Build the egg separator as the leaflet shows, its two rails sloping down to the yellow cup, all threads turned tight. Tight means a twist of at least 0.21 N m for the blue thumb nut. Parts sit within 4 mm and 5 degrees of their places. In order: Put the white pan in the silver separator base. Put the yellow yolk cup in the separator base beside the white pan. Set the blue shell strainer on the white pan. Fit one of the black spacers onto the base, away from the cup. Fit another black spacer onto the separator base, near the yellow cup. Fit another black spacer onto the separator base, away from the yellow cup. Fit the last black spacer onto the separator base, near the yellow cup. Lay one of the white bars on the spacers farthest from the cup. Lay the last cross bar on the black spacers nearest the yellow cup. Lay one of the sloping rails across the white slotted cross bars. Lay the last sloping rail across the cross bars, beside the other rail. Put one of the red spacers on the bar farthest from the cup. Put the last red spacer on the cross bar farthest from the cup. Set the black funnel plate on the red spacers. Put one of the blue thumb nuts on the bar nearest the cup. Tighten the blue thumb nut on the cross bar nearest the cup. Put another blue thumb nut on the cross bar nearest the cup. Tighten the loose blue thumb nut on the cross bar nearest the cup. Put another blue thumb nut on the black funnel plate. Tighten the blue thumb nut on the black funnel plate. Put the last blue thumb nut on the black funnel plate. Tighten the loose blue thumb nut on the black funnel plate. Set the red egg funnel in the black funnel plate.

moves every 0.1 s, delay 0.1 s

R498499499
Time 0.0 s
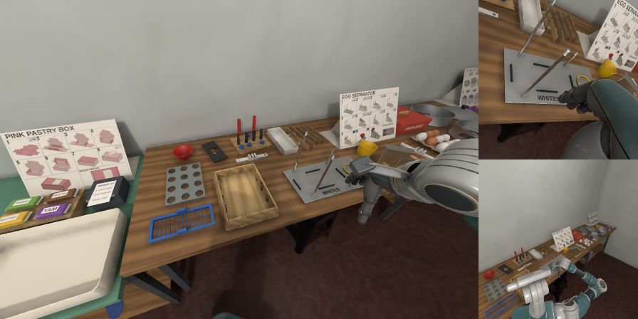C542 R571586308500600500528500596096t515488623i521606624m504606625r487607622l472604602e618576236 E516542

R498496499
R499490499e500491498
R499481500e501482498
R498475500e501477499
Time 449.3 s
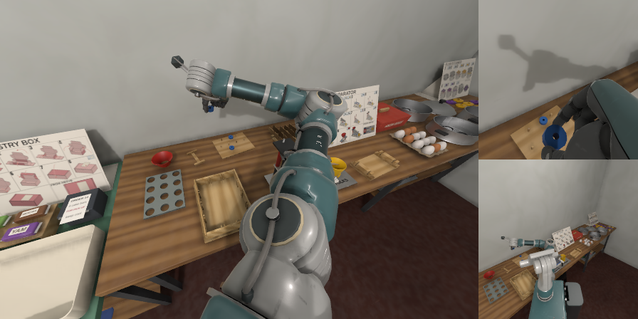C546 R467577399467589531554491584012t515528624i516567625m506544563r490542556l478542551e549552344 E435545

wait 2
B495498495
B485495486
B473492474
B462489464
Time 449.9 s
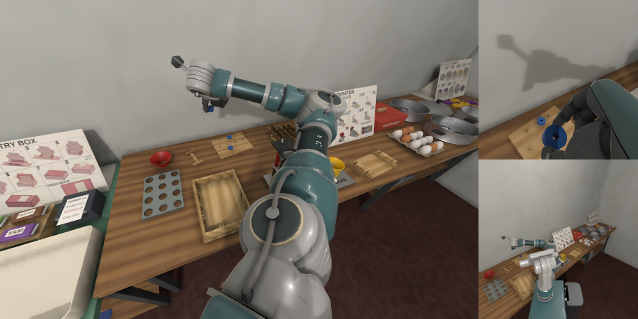C546 R468578399467589531554491584012t515528624i516567625m506544563r490542556l478542551e551552344 E435545

R505498498501500501500t502513496i501486496m500501500r500501499 B453486454
B445484447
R499499498 B439483442
B435483439
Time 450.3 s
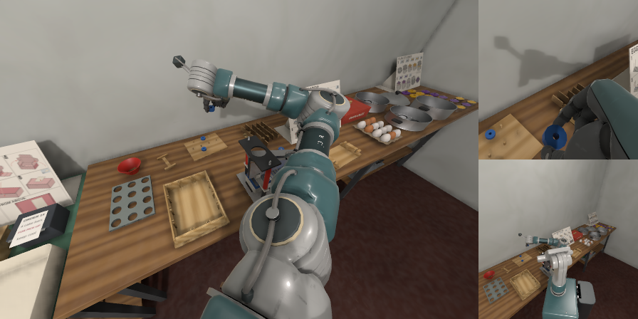C546 R469577399467589531554491583013t516528624i515567625m506545563r490543556l478542551e551552343 E435545

B433483436
B433483435
B435483437
B439483442
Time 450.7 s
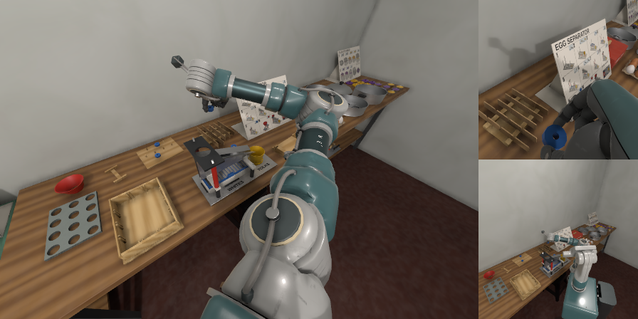C546 R467577399466589531554491584013t517528624i515567625m506545563r490543556l478542551e549552343 E435545

B445484447
B452486454
Rt499513497 B461489463
B472492473
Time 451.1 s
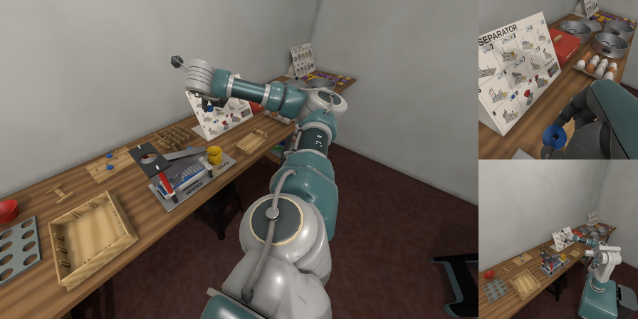C546 R467577399466589531554491584013t517528624i515567625m506545563r490543556l478542551e548552344 E435545

B483495484
hold
hold
hold
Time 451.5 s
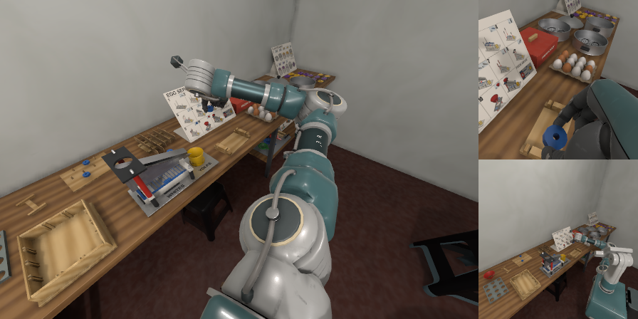C545 R467577399466589531554491584013t515528624i515567625m506545563r490543556l478542551e548552344 E435545

hold
hold
hold
hold
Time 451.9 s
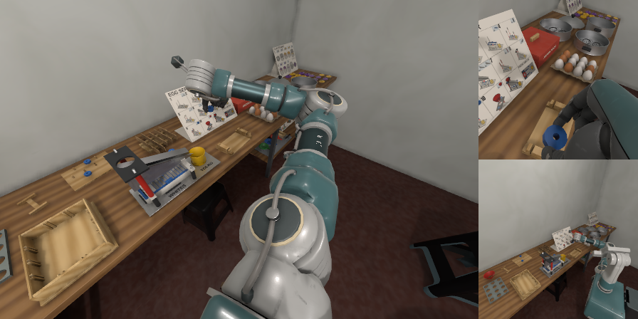C546 R467577399467589531554491584013t515528624i515567625m506545563r490543556l478542551e550552344 E435545

hold
hold
R491514487498500498500
R483529475496500496500
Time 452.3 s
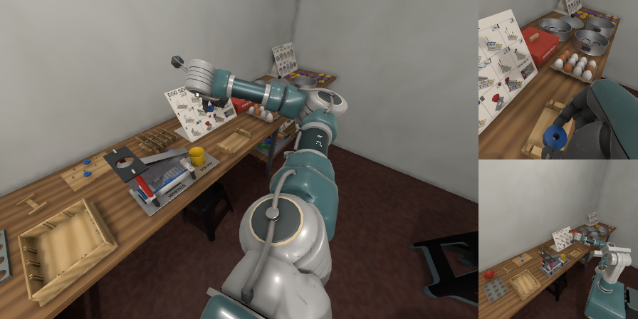C546 R467577399467589531554491584013t515528624i515567625m506545563r490543556l478542551e549552344 E435545

R476539468494500495500
R477538468494500495500
R477538468494500495500
R478537468495500496500
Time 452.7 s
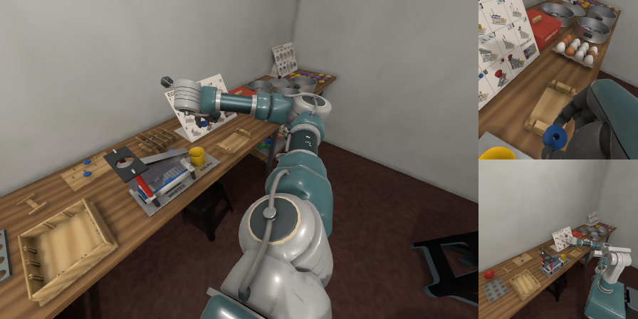C546 R460591388472593525554494584013t515528624i515567625m506545563r490543556l478542551e542557347 E435545

R478537469495500496500
R479536470495500496500
R482531475495500496500
R487526481496500497500
